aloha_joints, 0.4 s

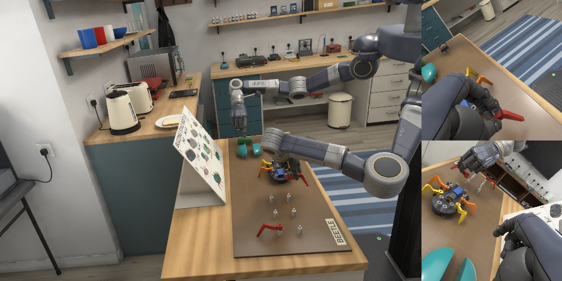R joints 31 71 -52 37 100 -95 -88, 598 -202 941, 0 25 -97, 0 97 25, 62, tips 15 -6 124, 15 99 125, 6 44 74, -10 40 66, -22 39 59. L joints 38 64 -75 74 102 -95 -64, 434 121 899, -26 3 -96, 24 97 -3, 0, tips 15 -39 124, 24 -53 125, 6 -54 126, -10 -42 56, -22 -42 51. Torso joints 562. Base. Camera 643 1007 1480, 8 -90 -42, -99 -4 -12
[0.658, 1.120, -1.313, 1.287, 1.786, -1.659, -1.119, 0.00, 0.015, -0.039, 0.124, 0.024, -0.053, 0.125, 0.006, -0.054, 0.126, -0.010, -0.042, 0.056, -0.022, -0.042, 0.051, 0.539, 1.231, -0.915, 0.647, 1.751, -1.651, -1.536, 0.65, 0.015, -0.006, 0.124, 0.015, 0.099, 0.125, 0.006, 0.044, 0.074, -0.010, 0.040, 0.066, -0.022, 0.039, 0.059, 0.562, 0.000, 0.000, 0.000]

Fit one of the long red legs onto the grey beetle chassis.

[0.442, 1.144, -1.309, 1.183, 1.821, -1.709, -1.255, 0.00, 0.023, -0.085, 0.092, 0.018, -0.029, 0.112, 0.004, -0.028, 0.108, -0.010, -0.042, 0.056, -0.021, -0.041, 0.051, 0.539, 1.230, -0.915, 0.648, 1.751, -1.650, -1.537, 0.65, 0.015, -0.006, 0.124, 0.015, 0.099, 0.125, 0.006, 0.044, 0.074, -0.010, 0.040, 0.066, -0.021, 0.039, 0.059, 0.563, 0.000, 0.000, 0.000]
